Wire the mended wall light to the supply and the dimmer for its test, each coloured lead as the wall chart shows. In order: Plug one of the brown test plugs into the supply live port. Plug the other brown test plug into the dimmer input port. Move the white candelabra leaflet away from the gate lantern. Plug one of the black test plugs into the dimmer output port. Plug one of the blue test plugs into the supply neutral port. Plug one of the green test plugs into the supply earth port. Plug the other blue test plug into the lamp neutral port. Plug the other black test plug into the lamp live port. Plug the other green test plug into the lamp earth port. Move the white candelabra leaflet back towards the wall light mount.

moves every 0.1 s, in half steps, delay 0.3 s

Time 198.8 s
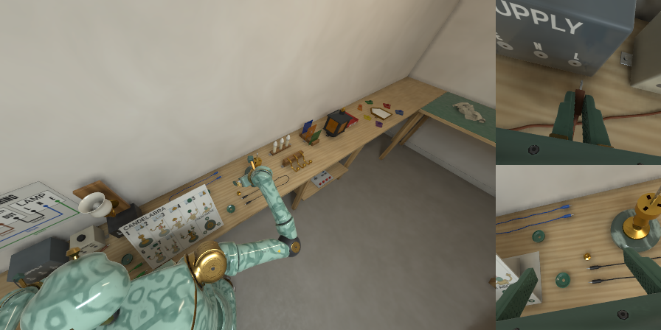C551 R491689380465578552583500556110e537687298 L261755279469582548584500555011e301701184

L485500510
L491500508
L496498507
L495498509502500501500
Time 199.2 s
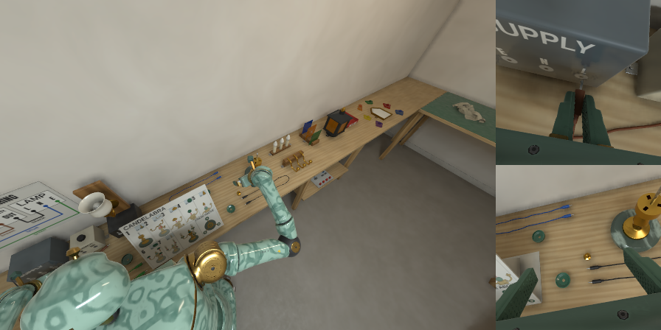C551 R491689380465578552583500556110e537687298 L256755281469582548584500554011e300702188

L495500511
L492500512
L491500516
L491500516
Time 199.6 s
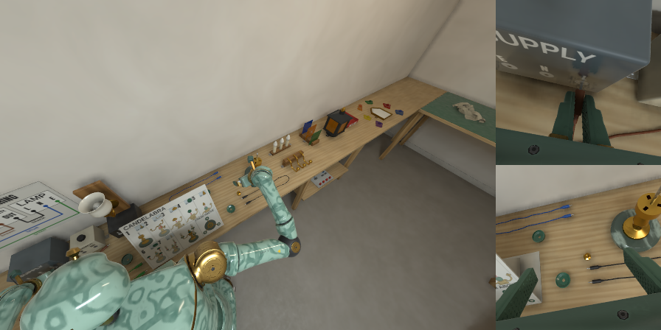C551 R491689380465578552583500556110e537687298 L255755282469582549584500554011e300703189

L490500518502500501500
L488500519502500501500
L488500519502500501500
hold
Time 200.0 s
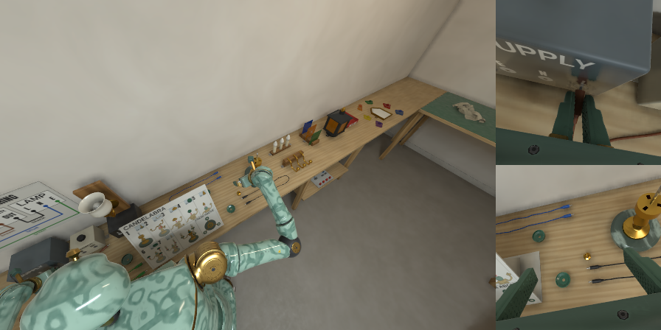C551 R491689380465578552583500556110e537687298 L254755283469582548584500554011e300704192

L495500511
hold
hold
L496500507
L498500501
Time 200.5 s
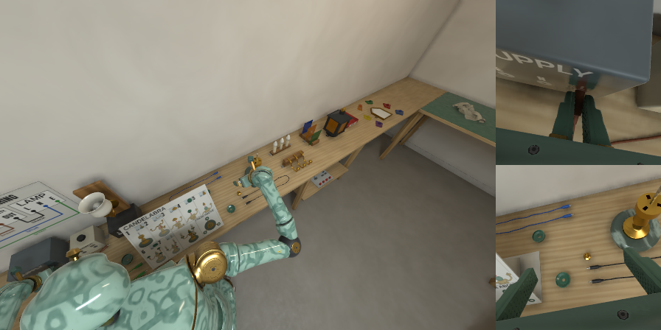C551 R491689380465578552583500556110e537687298 L254755284470583547584500554011e300704194

L501500498
L501500498
L502500499
hold
hold
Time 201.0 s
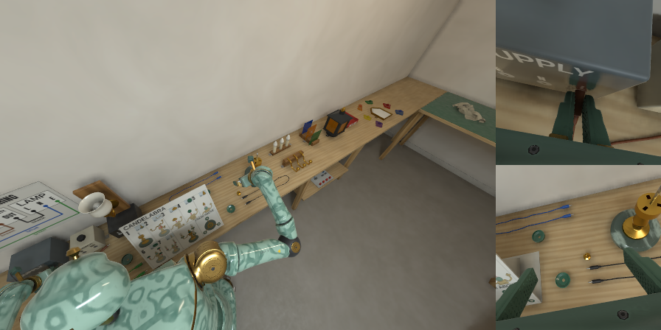C551 R491689380465578552583500556110e537687297 L254755284470582548584500554011e300703192

L501500498500500500516
hold
hold
hold
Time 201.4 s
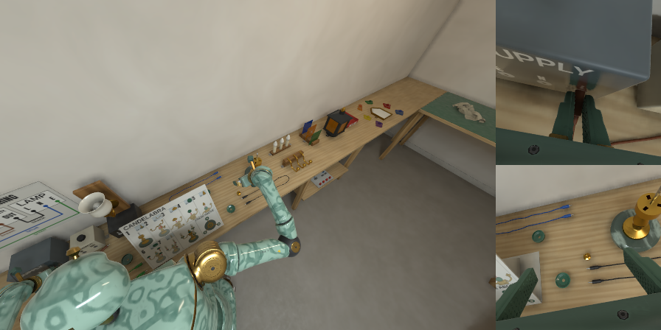C551 R491689380465578552583500556110e537687297 L254755284469582548584500554011e300703192

L503494497
L507486492
L516464480500504500500
L529438467500512500503
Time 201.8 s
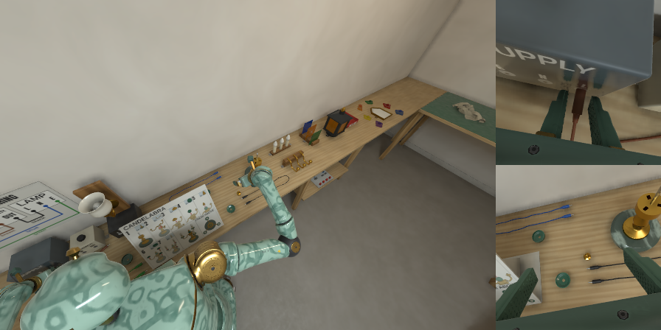C551 R491689380465578552583500556110e537687298 L254755284469582548584500554027e300703192

L537430465500522500500
L540440476500532500500
L539458489500538500500e493454473
L537472496500540500500
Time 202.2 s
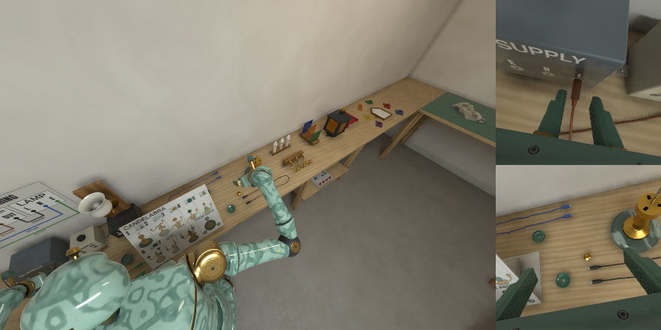C551 R491689380465578552583500556110e537687298 L258746279472582550587500549030e299697185

L535480502500540500500
L532484505500540500500
L531490507500538500500
L531494509500538500500
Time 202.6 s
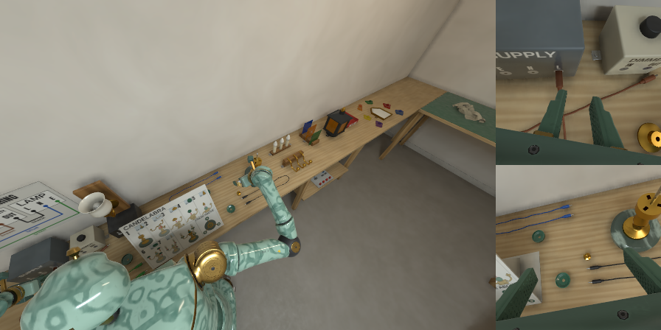C551 R491689380465578552583500556110e537687298 L266738277485582555597500525030e297686178

L530498511500538500500
L530502513500538500500
L533508516500538500500
L532516520500538500500
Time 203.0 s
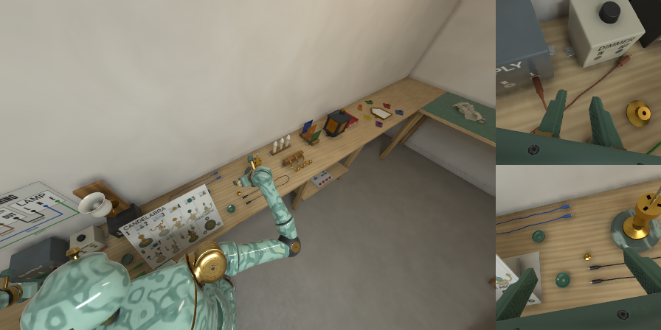C551 R491689380465578552583500556110e537687298 L272736279501582557600500497030e297686179

L530528526500532500500
L526538531500522500500
L519536527500510500500
L509518513
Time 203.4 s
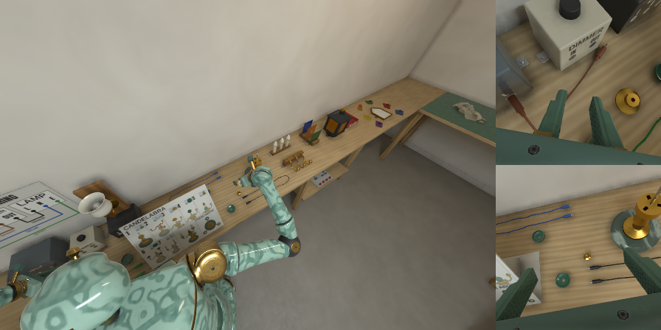C551 R491689380465578552583500556110e537687298 L278738282515582555596500473030e296692184

L503504503500500500500
hold
hold
L505522512500500500496
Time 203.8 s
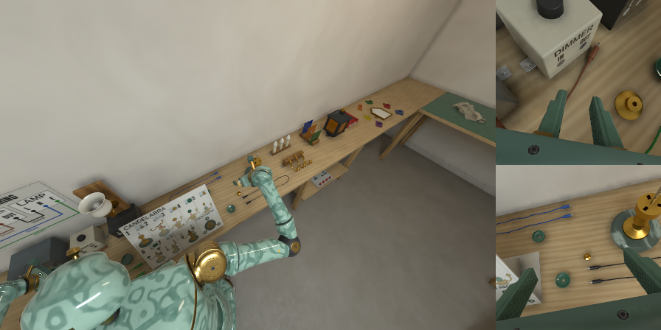C551 R491689380465578552583500556110e537687298 L282744287521582553593500463030e297698191

L509542526
L513554535
L514554536
L514552531
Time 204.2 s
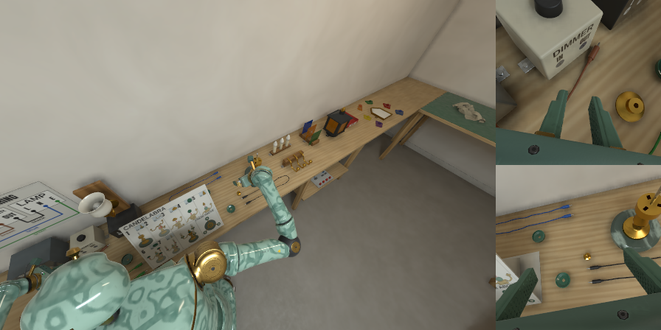C551 R491689380465578552583500556110e537687298 L283747288522582553593500463026e298699192

L512546529
L510538524
L508528517
L503516509
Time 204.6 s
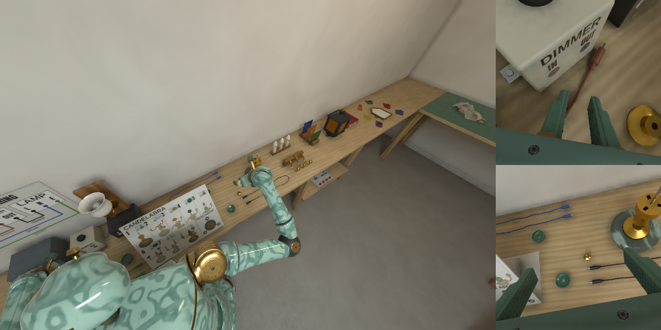C551 R491689380465578552583500556110e537687298 L286758296522582553593500462026e301707199

hold
L502502501
hold
hold
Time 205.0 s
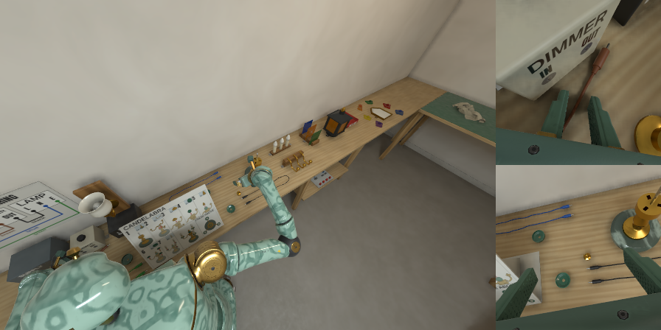C551 R491689380465578552583500556110e537687298 L287763298522582553593500463026e302710203

hold
hold
L500500500500500500474
hold
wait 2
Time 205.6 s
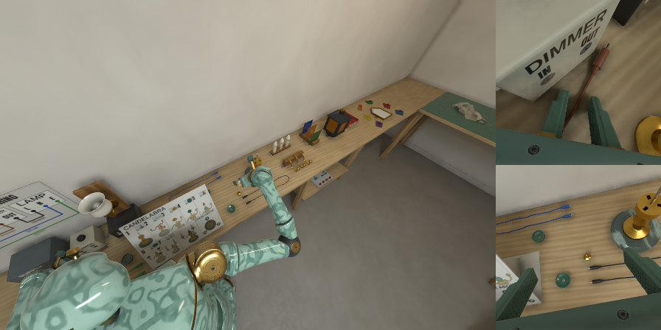C551 R491689380465578552583500556110e537687298 L287763298522582553593500463025e303711203

hold
L502492486
L507486471
L510486459
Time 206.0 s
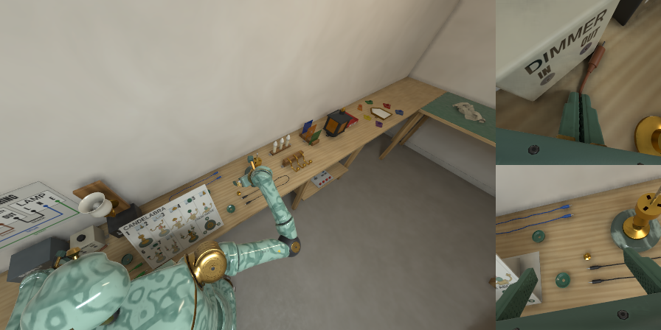C551 R491689380465578552583500556110e537687298 L287763298522582553593500463002e303711203

L512494453
L511504457
L508510465
L504510480
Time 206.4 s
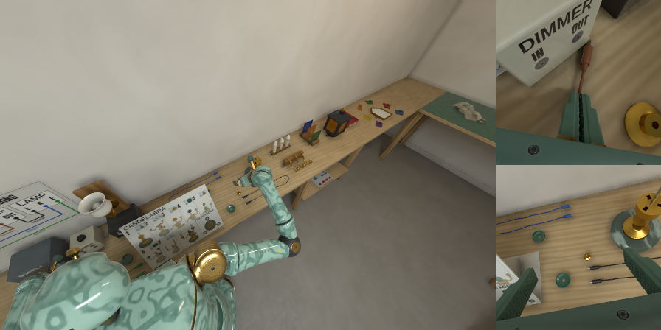C551 R491689380465578552583500556110e537687298 L288761292521582553593500463002e302709197

L502504492
hold
hold
hold
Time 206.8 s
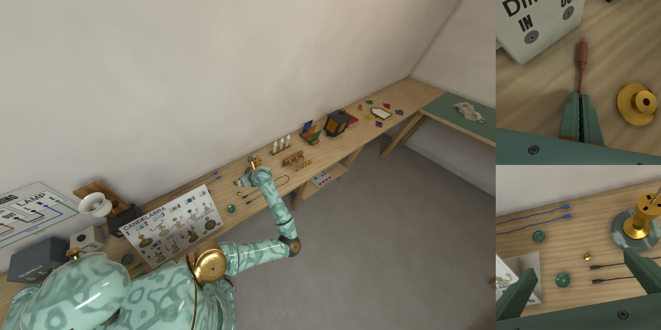C551 R491689380465578552583500556110e537687298 L290762286522582553593500463002e303706190

hold
L500498500500500500526
hold
hold
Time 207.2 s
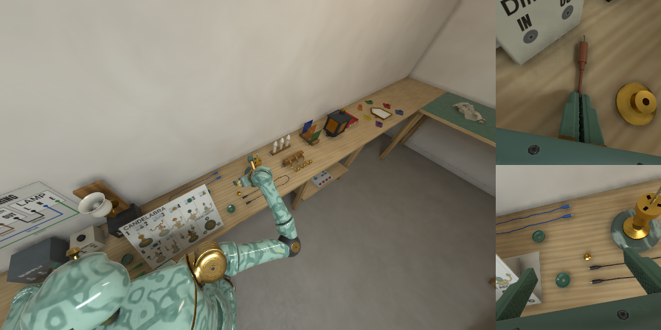C551 R491689380465578552583500556110e537687298 L290763286522582553593500463002e303706190

hold
L500496500
L500486500
L501464498500496500503
L501428496500488500500
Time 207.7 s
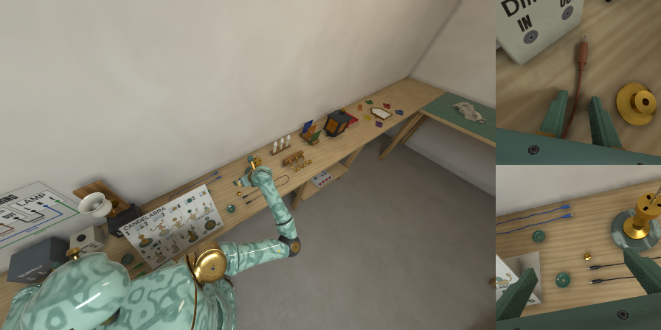C551 R491689380465578552583500556110e537687298 L290762286522582553593500463028e303706190

L504416499500484500500
L507434506500482500500
L507462511501486498500
L504482507501492498500
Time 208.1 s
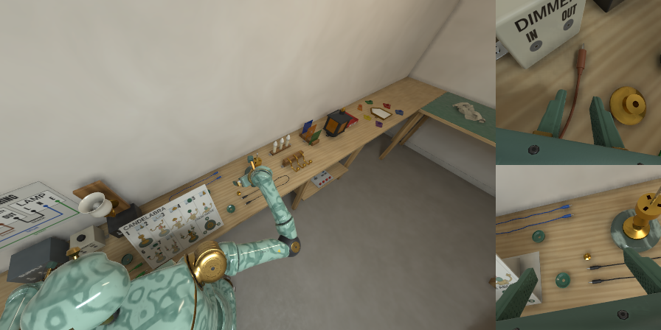C551 R491689380465578552583500556110e537687298 L290755286519582554594500466031e300702188

hold
hold
hold
L504518516500502500500
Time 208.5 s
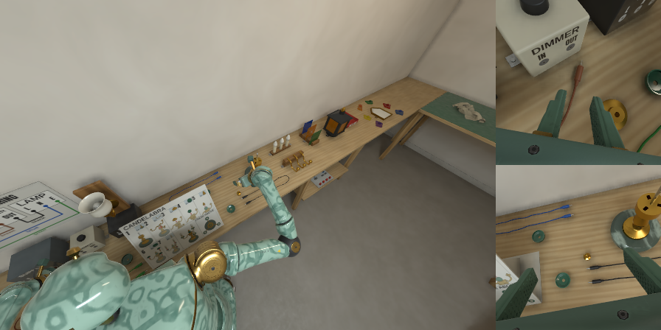C551 R491689380465578552583500556110e537687298 L291745288514582556597500476031e298697186

L505536531500504500500
L509548540500506500500
L509548540499508502500
L510546538499506502500
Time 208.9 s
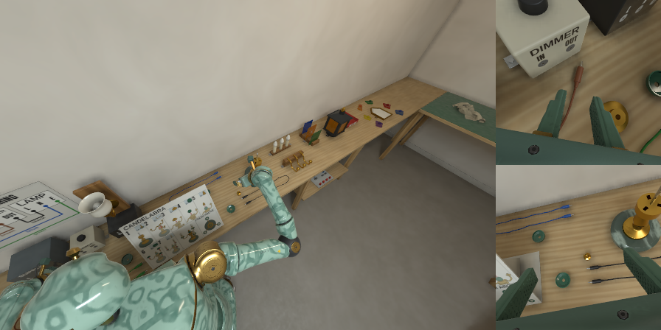C551 R491689380465578552583500556110e537687298 L291748290515582556597500475031e299699187

L511540533500504500500
L508534523
L505526518
L503518511
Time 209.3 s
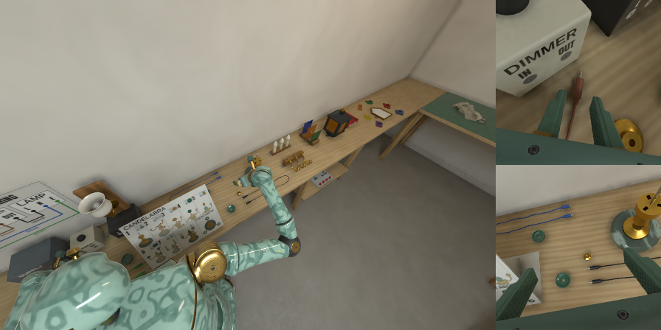C551 R491689380465578552583500556110e537687298 L293757298517582554596500470031e301708197

L503514505
hold
hold
L500502500500500500469
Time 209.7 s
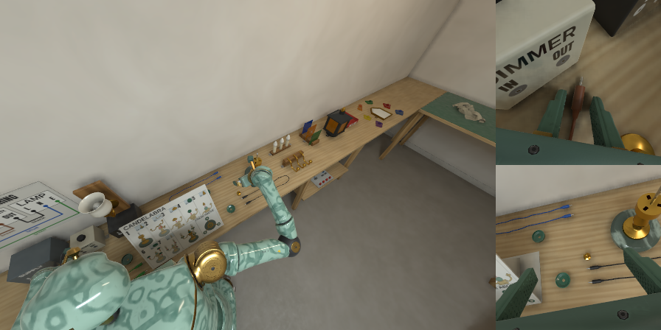C551 R491689380465578552583500556110e537687298 L294763301518582555595500470031e303712202

hold
L501500498
hold
hold
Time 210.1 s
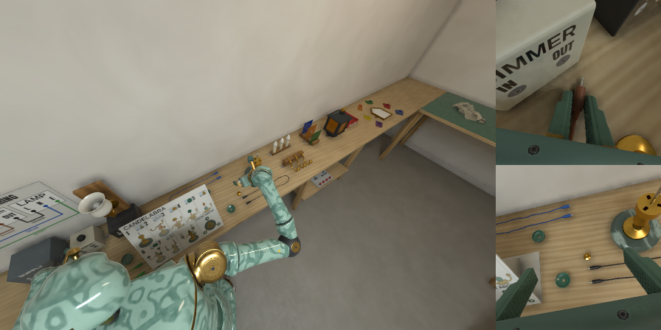C551 R491689380465578552583500556110e537687298 L294763301517582555595500470012e304712202

hold
L500500500
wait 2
L501478498500498500500
L501456496500494500500
L498442491500484500500e489482480
L500446487500472500500
L499460483501464498500
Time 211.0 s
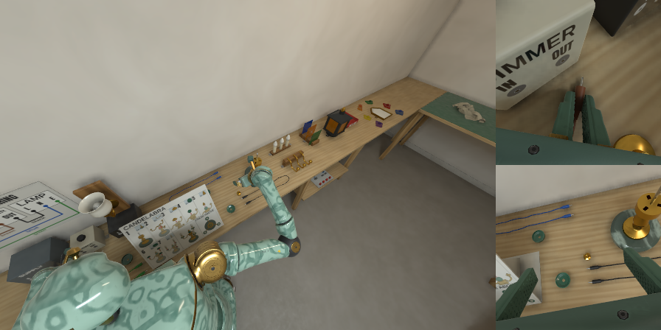C551 R491689380465578552583500556110e537687298 L294762301517582555596500470011e303711202

L497474480501462498500
L497486480500462500500
L497494480500462500500
L497500480500462500500
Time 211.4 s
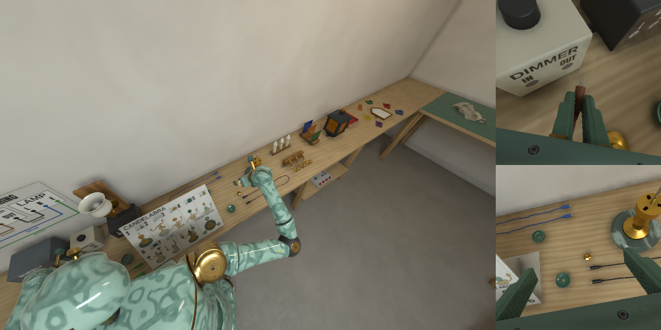C551 R491689380465578552583500556110e537687298 L294751299507582557599500488011e301708196

L496502480500462500500
L493504481500462500500
L492508485498460499500
L490514493499460498500
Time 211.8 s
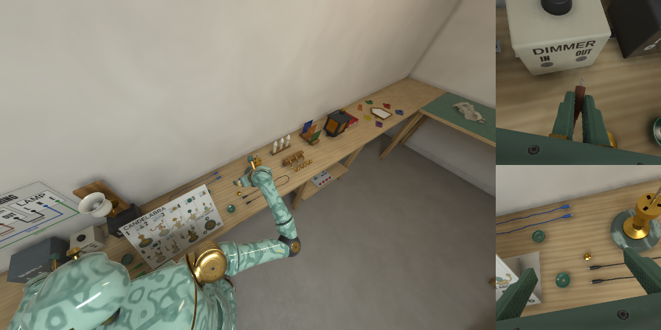C551 R491689380465578552583500556110e537687298 L293749295491582557599500516011e303707192

L485516502500464500500
L479518515500474500500
L478518525500486500500
L486512519500494500500
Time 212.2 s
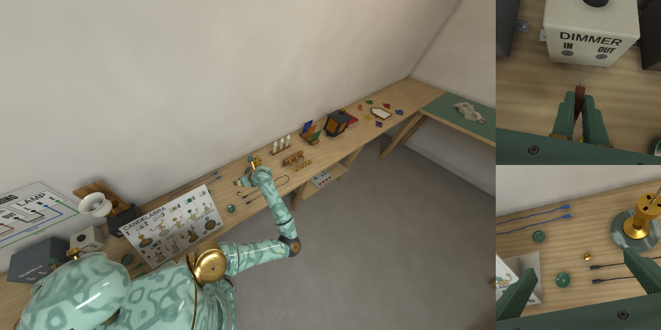C551 R491689380465578552583500556110e537687298 L292751292475582552590500544011e305711192

L494504507
hold
hold
L491498502
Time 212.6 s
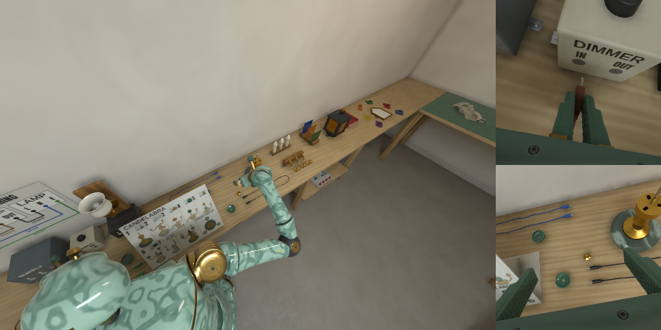C551 R491689380465578552583500556110e537687298 L288755296469582548584500555011e308716197

L482498505502502501500
L481498507
L485498508
L489498509502500501500
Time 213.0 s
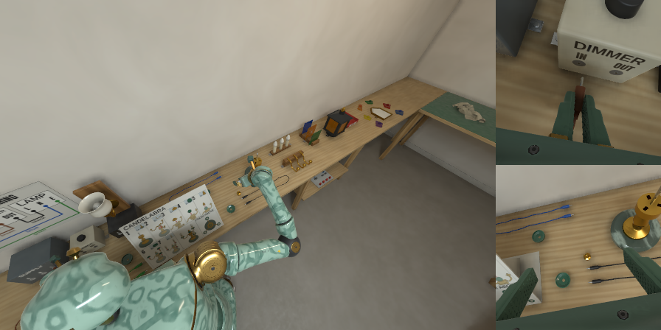C551 R491689380465578552583500556110e537687298 L287755296469582548584500555011e308716198

L493498508
L494500507
L494500507
L493500510501500502500
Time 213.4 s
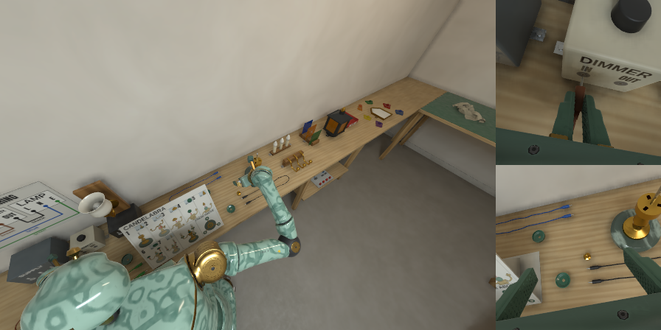C551 R491689380465578552583500556110e537687298 L283754298469581549584500554011e307715199

L490500512
L490500514
L490500514
L489500516500500500500
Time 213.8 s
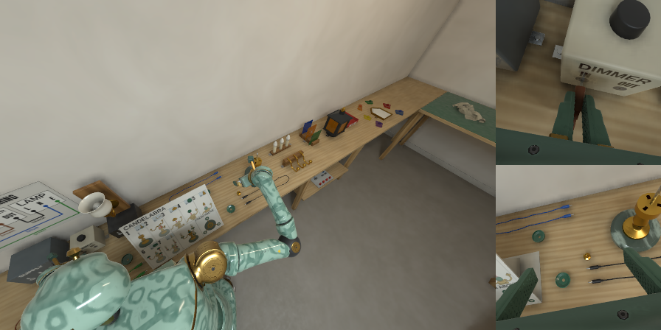C551 R491689380465578552583500556110e537687298 L283754299469581550584500554011e307716200

L489500516500500500500
L492500512
hold
hold
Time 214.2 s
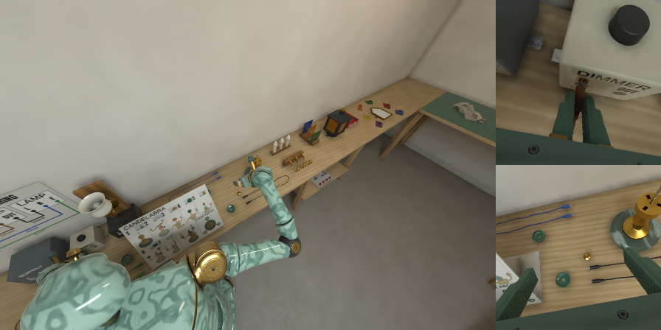C551 R491689380465578552583500556110e537687298 L281754301469581549584500554011e307716203

hold
L496500505502500501500
L498500499
L501500498
L503500497
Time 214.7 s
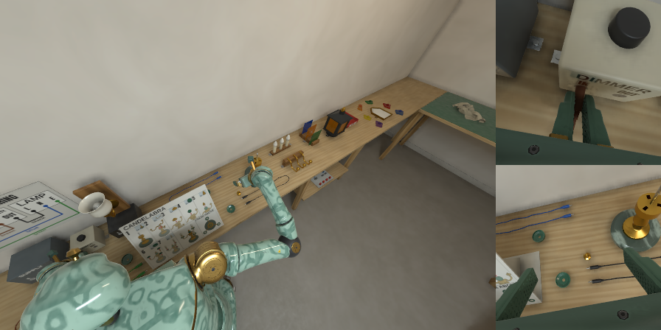C551 R491689380465578552583500556110e537687298 L281754301469582548584500554011e307716203

hold
hold
hold
L503500497498500499516
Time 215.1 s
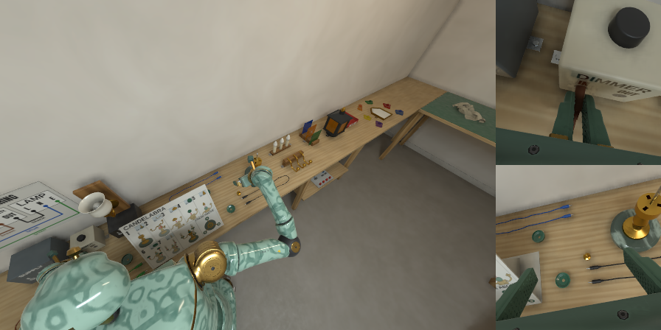C551 R491689380465578552583500556110e537687298 L281754301469581549584500554011e307716202

hold
hold
hold
L501494498
L505486491
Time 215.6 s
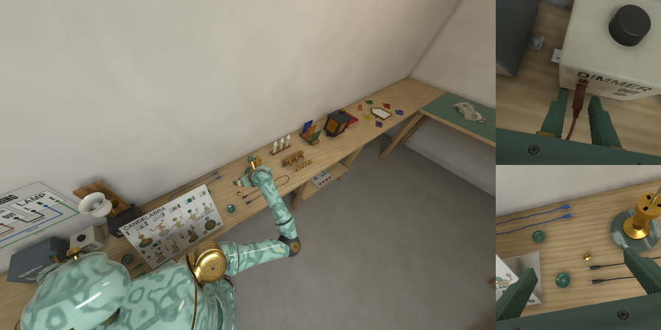C551 R491689380465578552583500556110e537687298 L282755300469582549584500554027e307716202

L516464480502502499533
L533440466502508499500
L544428463505516497500e483466451
L552432472510526495500
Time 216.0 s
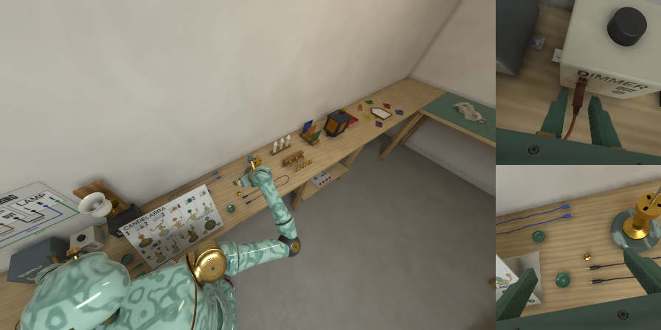C551 R491689380465578552583500556110e537687298 L282752299469582549584500554030e306715201

L554444480511534493500
L554450487511536493500
L553456491511536491500
L554460493512536489500
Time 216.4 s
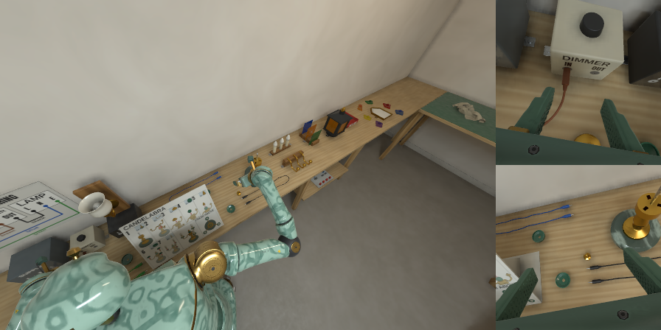C551 R491689380465578552583500556110e537687298 L292739293479579557591495541060e303708192

L554464493510536488500
L552468494510534488500
L554468495510536488500
L553470497508536488500
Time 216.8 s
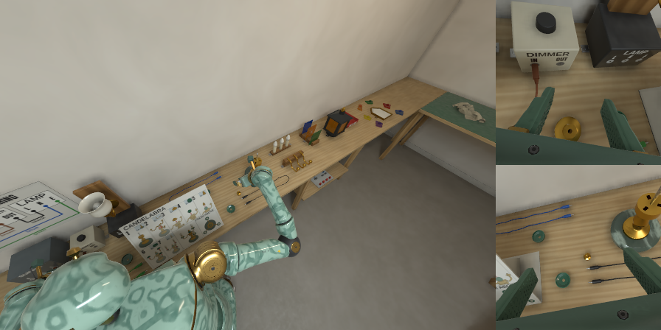C551 R491689380465578552583500556110e537687298 L303730291499576565598487517060e301700184

L553472497506536487500
L553472497506536485500
L553474497506536485500
L553474497505534485500
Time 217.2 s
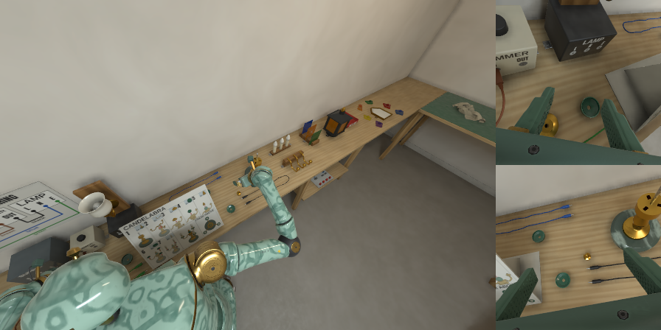C551 R491689380465578552583500556110e537687298 L314724290522571567597478491060e299695182

L553476497502534486500
L553474497502536486500
L553476497502536486500
L552478499501536484500
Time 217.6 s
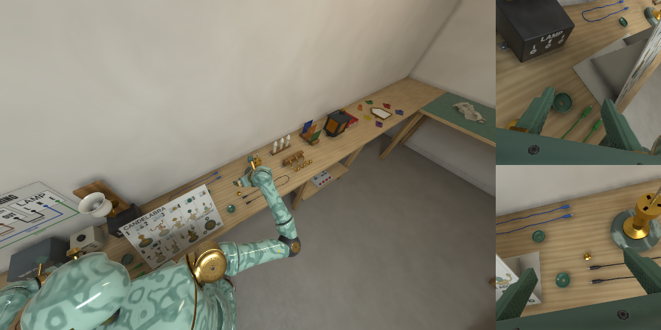C551 R491689380465578552583500556110e537687298 L325718290546565561589469467060e298696184

L552480499498534485500
L554480501498534485500
L553482503496534486500
L555486506496534486500
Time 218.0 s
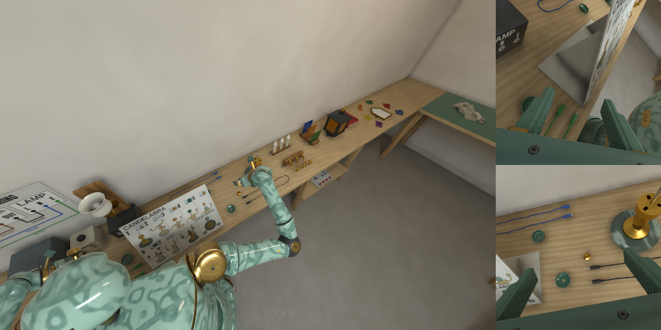C551 R491689380465578552583500556110e537687298 L336714289566558547574460445060e297699192

L550492515495530488500
L545502526497520491500
L532506524497510495500
L515506513
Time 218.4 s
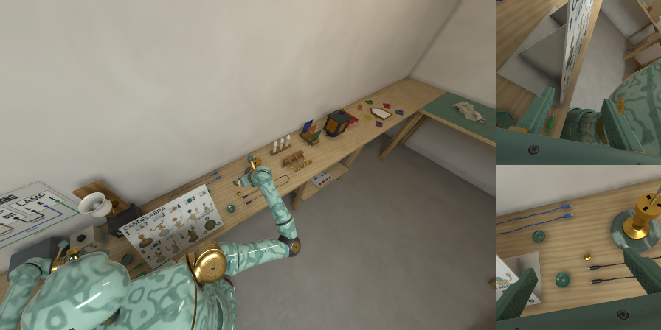C551 R491689380465578552583500556110e537687298 L347710291581552527554452431060e296702205

hold
L501500498
L501498498
L501510511500500500490
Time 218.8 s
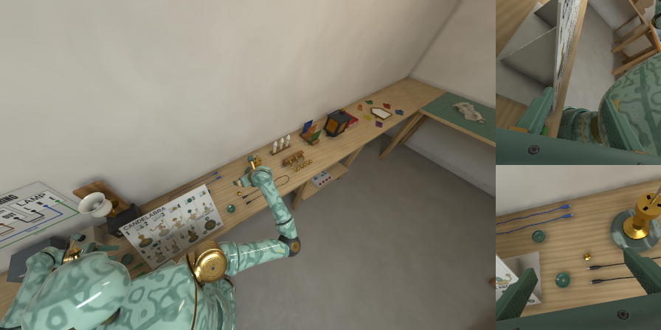C551 R491689380465578552583500556110e537687298 L353711295584550521547449428060e298705215

L502532530e520524525
L513550541
L534558541
L552556534
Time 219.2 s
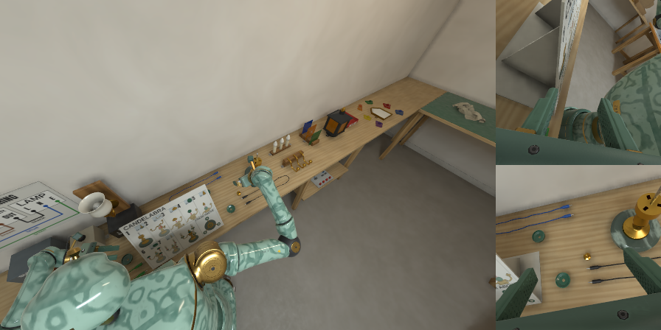C551 R491689380465578552583500556110e537687298 L353713296584550521547450428050e298706215

L563550527
L565542521502500501480
L558536515
L541526508
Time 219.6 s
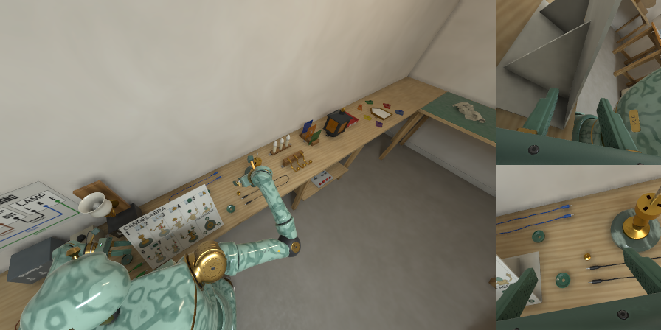C551 R491689380465578552583500556110e537687297 L361725304585549520547449428050e305713222

L520510504
hold
hold
L498500499499500502470
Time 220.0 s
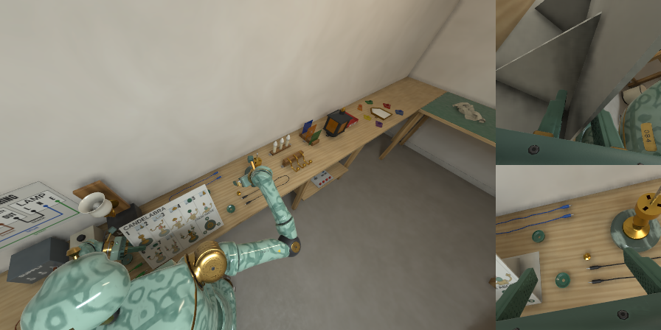C551 R491689380465578552583500556110e537687298 L371731307585549520547450427030e312719226

hold
L501500498500500500500
hold
hold
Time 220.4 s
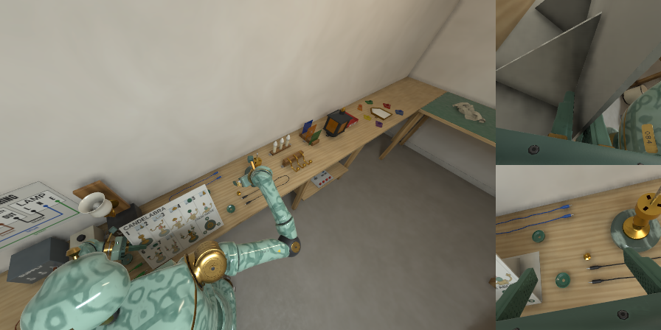C551 R491689380465578552583500556110e537687297 L371731307584550520547450427002e312719227

hold
L501480498
L502456499
L506428500501502498500e484478520
L511412497e484476525
L520402497504504495500
